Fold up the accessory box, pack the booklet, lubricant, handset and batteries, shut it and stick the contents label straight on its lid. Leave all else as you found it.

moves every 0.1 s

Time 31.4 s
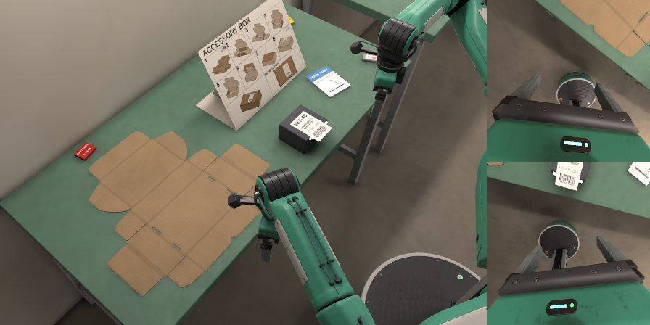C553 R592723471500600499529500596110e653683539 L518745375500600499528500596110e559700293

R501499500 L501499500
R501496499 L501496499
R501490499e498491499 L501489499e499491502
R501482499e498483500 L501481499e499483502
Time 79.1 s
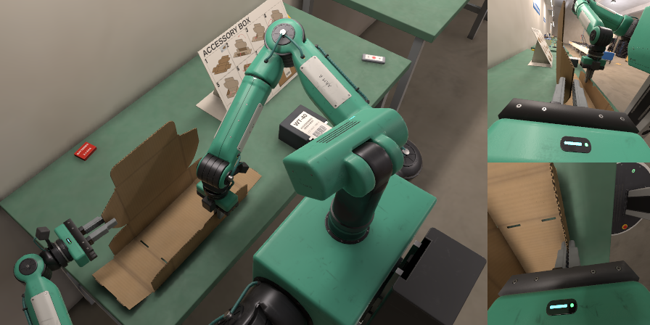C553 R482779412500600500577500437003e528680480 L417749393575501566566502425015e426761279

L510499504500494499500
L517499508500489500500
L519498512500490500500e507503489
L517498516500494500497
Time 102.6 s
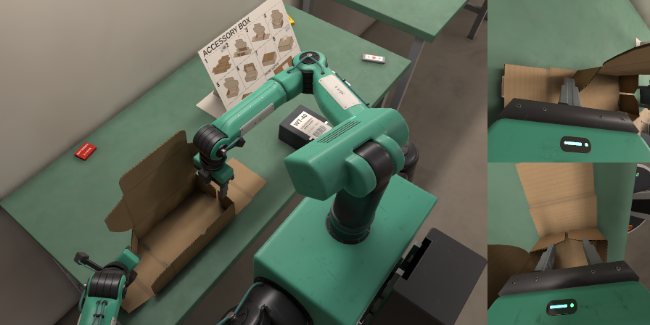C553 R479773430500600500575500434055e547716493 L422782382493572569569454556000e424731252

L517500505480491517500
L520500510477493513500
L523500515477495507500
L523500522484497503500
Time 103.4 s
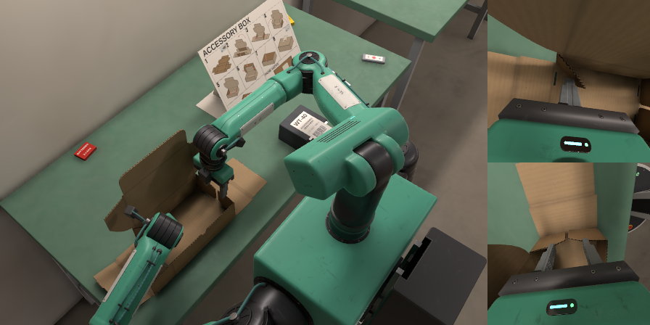C553 R479773430500600500575500434055e547716493 L436782397469587539567491574000e416748293

L497501522502500502500e499502518
L500488511499501499500e495493514
L507469497494501494500e488478512
L511460484491500492500e486472508
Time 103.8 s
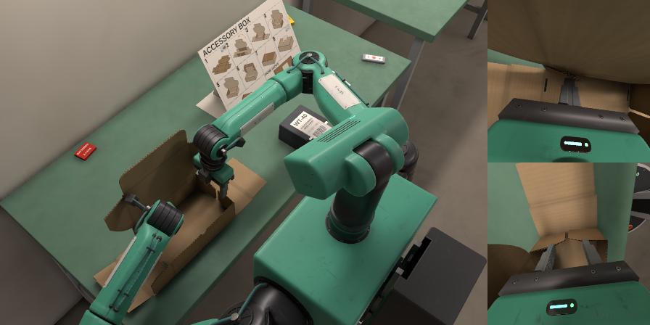C553 R479773430500600500575500434055e547716493 L436779402469587539568491573000e414745299

L512462476490500491500
L513474463489500490500
L514487450487500490500
L514495442487500490500
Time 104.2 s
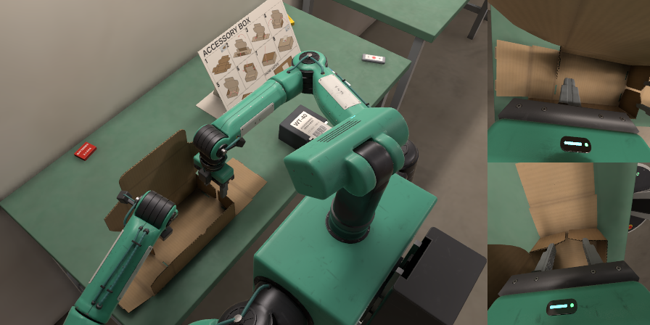C553 R479773430500600500575500434055e547716493 L441766390481595525566494575000e411737295

L515496440487501490500
L515496441487501490500
L514496443487500491500
L510497458490500493500e504487470
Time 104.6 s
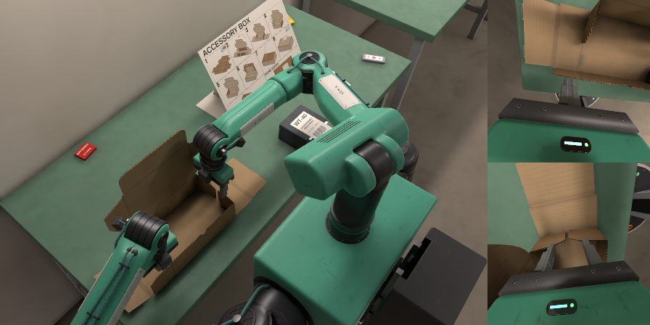C553 R479773430500600500575500434055e548716493 L447764362497600505566499575000e412732278

L506499479
hold
hold
hold
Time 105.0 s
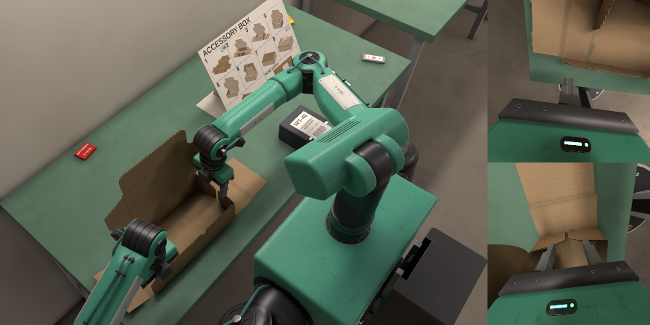C553 R479773430500600500575500434055e547716493 L449764357500600501566500575000e413730274

hold
L501522498
L501543498
L497544502
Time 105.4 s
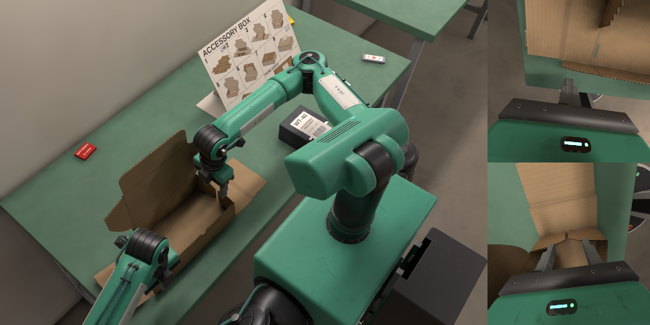C553 R479773430500600500575500434055e547716493 L449773356500600500566500575000e415734272

L491531510
L485517520
L482507527500500500500
L487503533
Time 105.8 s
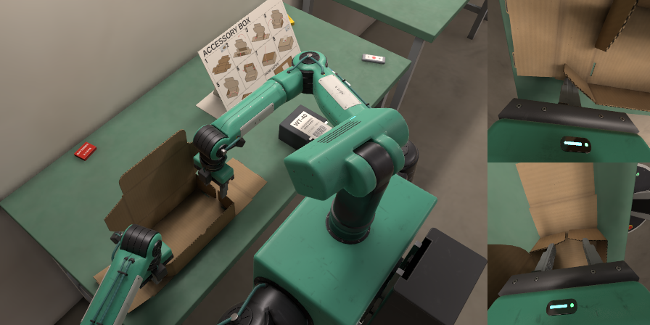C553 R479773430500600500575500434055e547716493 L442782365500600500566500575000e415738276

L495503536
L507505535
L516507531
L525507523500500500500
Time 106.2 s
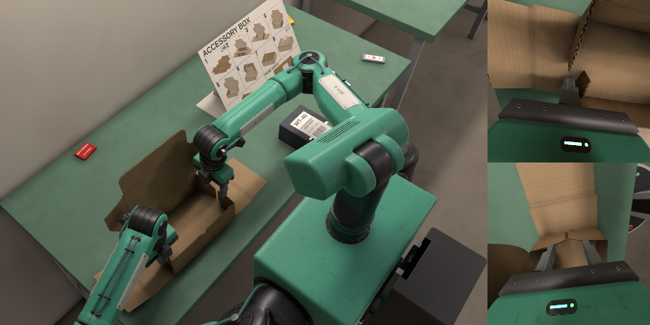C553 R479773430500600500575500434055e547716493 L445785379500600500566500575000e414744292

L532505516499500499500e502510530
L533503507496500496500e499501525
L528498501494500494500e496493520
L508483506499500499500e493486514
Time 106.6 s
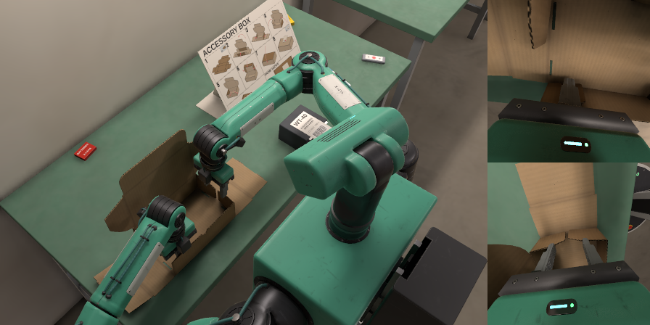C553 R479773430500600500575500434055e547716493 L457785382505600494566501575000e414745303

L489465514505500505500e490478510
L485452509505500505500e486463506
L489451498503501502500e485453498
L483464486503500498500e489459475
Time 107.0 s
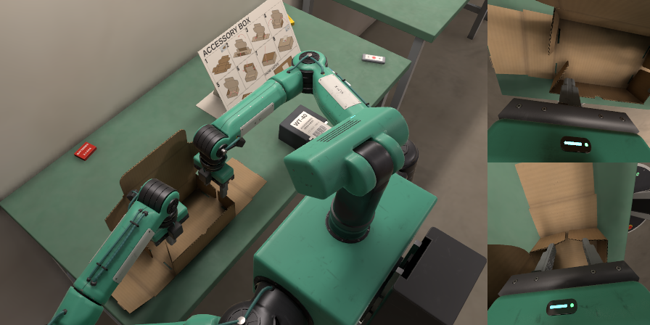C553 R479773430500600500575500434055e547716493 L451766384500600501567499574000e408730305

L472480477504500496500e496477451
L461494468506500494500e505488433
L456502464508500493500e513494425
L454505463509500493500e520498428
